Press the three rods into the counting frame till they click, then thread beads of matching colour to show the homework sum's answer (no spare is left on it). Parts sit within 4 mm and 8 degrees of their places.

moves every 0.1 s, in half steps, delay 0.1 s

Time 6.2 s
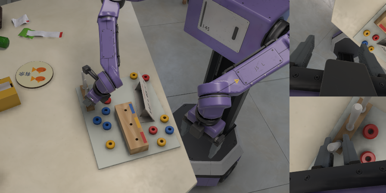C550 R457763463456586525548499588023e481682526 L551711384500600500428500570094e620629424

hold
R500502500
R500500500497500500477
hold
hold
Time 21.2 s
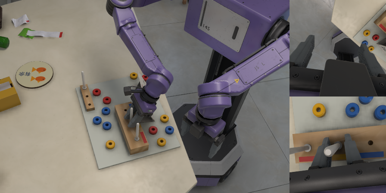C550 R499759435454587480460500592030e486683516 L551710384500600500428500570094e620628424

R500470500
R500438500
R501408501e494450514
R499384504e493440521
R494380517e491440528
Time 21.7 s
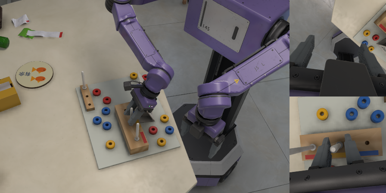C550 R499752435454587480460500592030e486679517 L551711384500600500428500570094e620629424

R480410551e479452555
R467452586500502500500e466472585
R456498614e457496610
R449526621e460512619
R442544620503504500500e466528622
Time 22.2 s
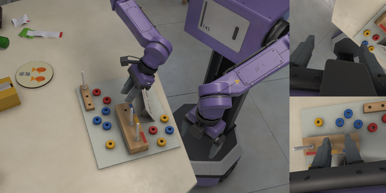C550 R495733444454586479460501592030e480670531 L551711384500600500428500570094e620629424

R433548612
R422550603
R411548595500502500500
R401550585500502500500e504536617
R398550576500502500500e511538599
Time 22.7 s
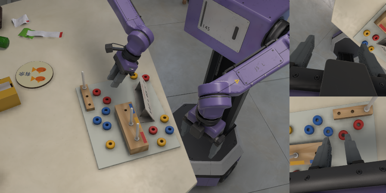C550 R479743471454587481462500592030e475676558 L551711384500600500428500570094e620629424

R401554565
R414556555
R439552538501502501500
R466542523
R486524508
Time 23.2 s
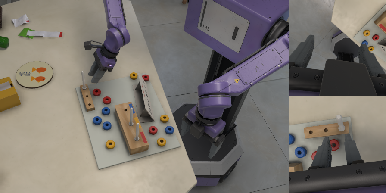C550 R460753484454587481463500593030e478683575 L551710384500600500428500570094e620629424

hold
hold
hold
R496502499
R490506496
R479514493
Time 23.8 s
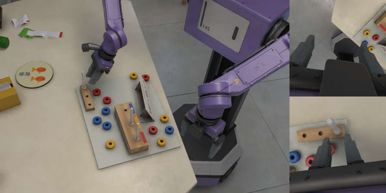C550 R457757486453587482463500593030e478684575 L551711384500600500428500570094e620629424

R470520487499500499500
R463526486
R466528486
R476526490
R486518494
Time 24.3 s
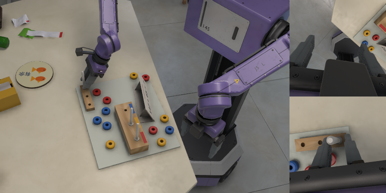C550 R451762483454587482463500593030e477684572 L551711384500600500428500570094e620629424

R494510497
hold
hold
R500500500500500500470
hold
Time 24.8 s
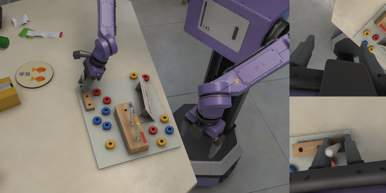C550 R449765483454587482463500593030e476685570 L551711384500600500428500570094e620629424

hold
hold
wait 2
R500490500
R500480500
R500464500
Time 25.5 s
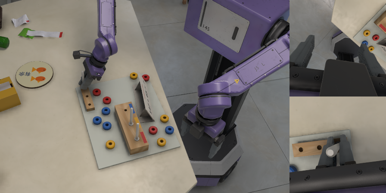C550 R449764483454587482463500593013e476685570 L551711384500600500428500570094e620629424

R506452497e501490510
R528446480e499490496
R558450459e494488469
R584460439e489488443
R598470431501498501500
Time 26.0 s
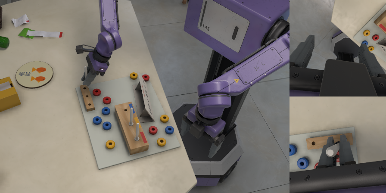C550 R455754479454587481463500593013e476683570 L551710385500600500428500570094e620629424

R605478427
R608484427
R606488425500498500500e503486395
R605492427e510490394
R598498431e514496401
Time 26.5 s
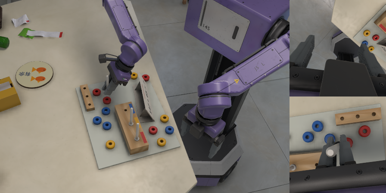C550 R475750464453586481462500593013e475679551 L551711384500600500428500570094e620628424

R588506438499498499500e519500411
R565516455
R538520473
R517516489
hold
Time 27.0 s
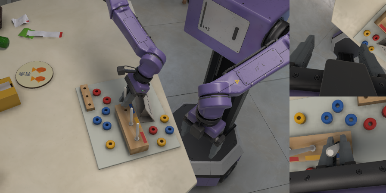C550 R492751452454587481461500592013e478679533 L551711384500600500428500570094e620629424

hold
hold
hold
R500508500
R500514500
R500520500
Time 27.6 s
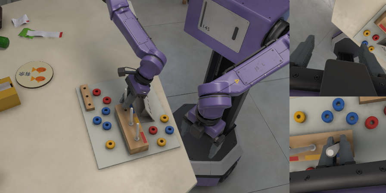C550 R493753452454587480461500592013e479680532 L551711384500600500428500570094e620629424

R500520500
R501522501
R501524501
R500526500
R500528500e500518494
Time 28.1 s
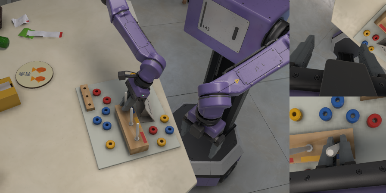C550 R493758452454587480461500592013e479682531 L551711384500600500428500570094e620629424

R500526500e503518494
R501532501e500522500
R499534501
R500530503
R500516503
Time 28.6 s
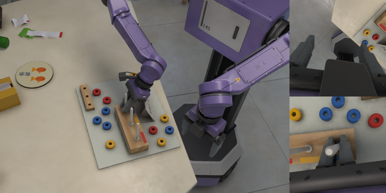C550 R493759451453586479461501592013e479683530 L551710385500600500428500570094e620629424

R500500503
R500498503
hold
hold
hold
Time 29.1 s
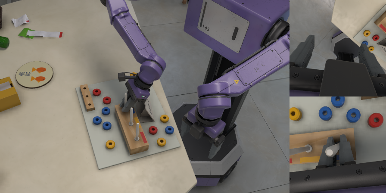C550 R493759451454587480461500592013e479683531 L551711384500600500428500570094e620629424

hold
R500496500501500501532
hold
hold
hold
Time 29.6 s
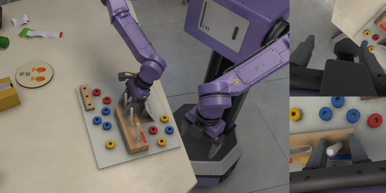C550 R493759451453586481461500592045e479682530 L551710384500600500428500570094e620629424

hold
R500488500
R501472501
R501440501e497474511
R503412500e496458518
R509390494e501448510
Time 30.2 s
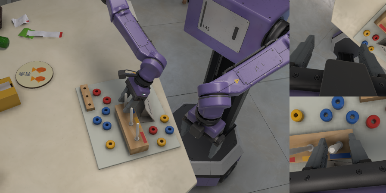C550 R493756452453586481461500592045e479680531 L551711384500600500428500570094e620629424

R524386485e510440493
R552414465e523448460
R582452446e537464427
R598500434501500499500e550488403
R599534432e557512396
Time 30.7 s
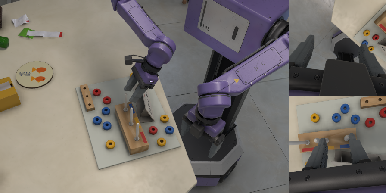C550 R498735448454586480461500592045e482669526 L551710385500600500428500570094e620629424

R588570441e554532407
R572594454e548552421
R551608469497498500500e536558445
R531608480e524562465
R516588490e514552480
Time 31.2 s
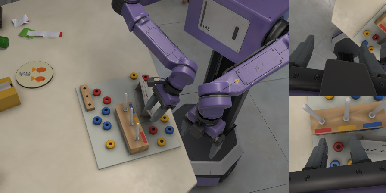C550 R518748434454587481461499592045e493676507 L551710384500600500428500570094e620629424

R506562497e507536490
R500532500e500520497
hold
hold
hold
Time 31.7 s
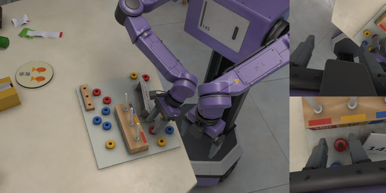C550 R520761433454586480461500592045e495683504 L551711384500600500428500570094e620629424

hold
R501488501
R501474501
R500446500500498500500
R494422503500494500500e487456518
R480404514500488500500e470450541
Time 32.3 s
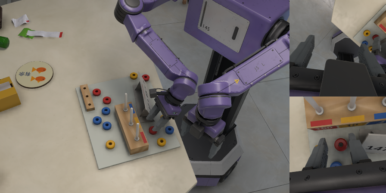C550 R520757433454587480460500592045e495681505 L551711384500600500428500570094e620629424

R462400530500482500500e455452565
R440410545501478501500e442462586
R423424556501476501500e437478604
R412440565501474501500
R406452568500474500500
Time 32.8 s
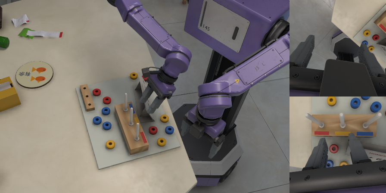C550 R512737440457586474448500586045e485672519 L551710384500600500428500570094e620629424

R404462570500476500500e454508638
R404472573500476500500e466518641
R404490573501476501500e476534640
R405512572501476501500
R412544565501476501500
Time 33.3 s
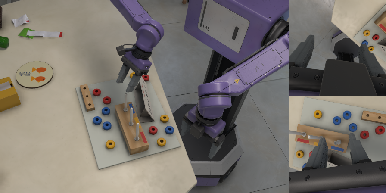C550 R491729455463586466433501574045e476674549 L551710384500600500428500570094e620629424

R423570556500476500500
R445596544501474499500
R460608531500474500500
R479612518501476501500e506540528
R487602510500480500500e504540513
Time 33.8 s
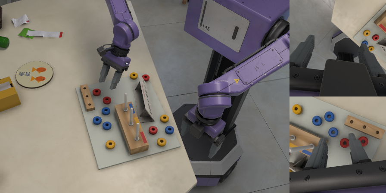C550 R476744467470587460420500560045e476683570 L551710385500600500428500570094e620629424

R496578504500484500500
R497552503500490500500
R501526501
hold
hold
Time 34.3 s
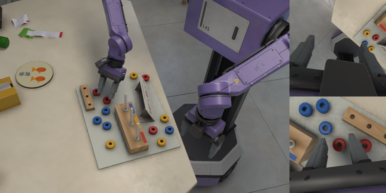C550 R474761468475587457414500551045e477689571 L551711384500600500428500570094e620629424

R500502500
hold
hold
R500506500
R501516499
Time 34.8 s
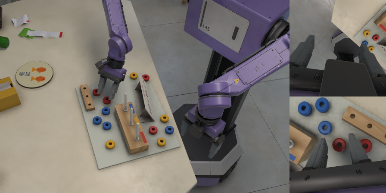C550 R474761468475587457414500551045e477689571 L551711384500600500428500570094e620629424

R501532499
R501542499
R500540500
R500530500
R500518500
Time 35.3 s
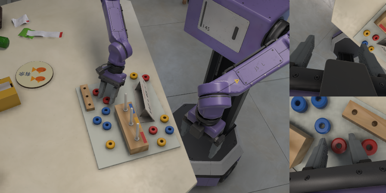C550 R474768468475587457414500551045e477691569 L551711384500600500428500570094e620629424

hold
hold
R500500500499498501460
R500498500499498501460
R499498501500500500460
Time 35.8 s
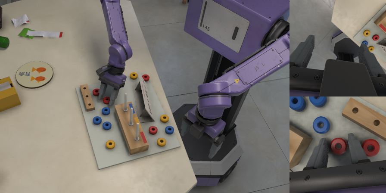C550 R474770468475587457414500550033e476692569 L551711384500600500428500570094e620629424

R499498501500500500490
R500500500500500500490
R500500500500500500490
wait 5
R500486500
R501470499500502500500
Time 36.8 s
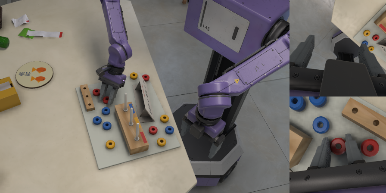C550 R474770468475587457414500550033e477691569 L551711384500600500428500570094e620629424

R501440493500506500500
R504416487500508500500e499478499
R506396469500510500500e494470483
R510394448500512500500e492472455
R516406419500514500500
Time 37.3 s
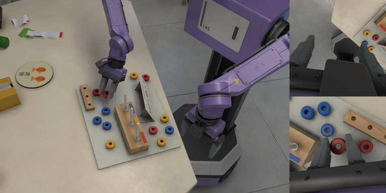C550 R475757466473587458416500554033e476687569 L551711384500600500428500570094e620629424

R522424400500514500500
R531440387500514500500
R540448384500512500500e510474369
R553452388500512500500e520474373
R567454397500512500500e530476377
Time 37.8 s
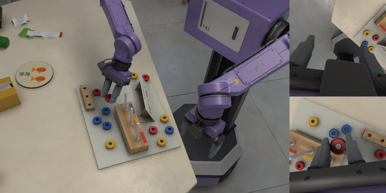C550 R480740445469587461422500562033e475681547 L551711384500600500428500570094e620629424

R579456407499514501500e539474383
R589458414499514501500e546476390
R592468422499512501500
R586480434499510499500
R564500454499508499500
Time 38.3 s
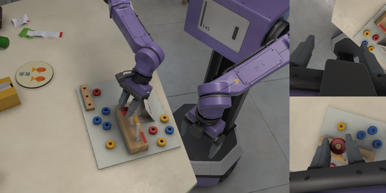C550 R494731426465587464428500569033e484675521 L551710384500600500428500570094e620629424

R537512472
R517516489
R506510497500502500500
hold
hold
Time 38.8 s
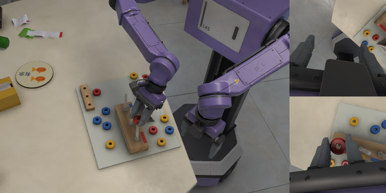C550 R505732418464587466431500573033e490674512 L551711384500600500428500570094e620629424

hold
R499508499
R497518500e499516499
R497530500
R500536500
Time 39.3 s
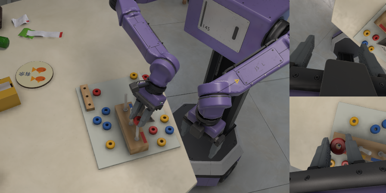C550 R505733418464587466432500573033e490675512 L551711384500600500428500570094e620629424

R500548500
R500560500e500530497
R500576500e501542496 Le500500500
R500586500e503546494
R500580500e504542496
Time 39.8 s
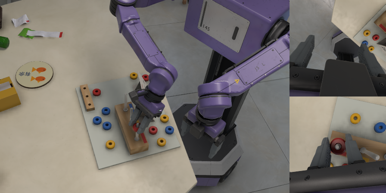C550 R505744418464587466432500573033e490681511 L551711384500600500428500570094e620629424

R500566500
R500544500
R501530501500500500512
hold
hold
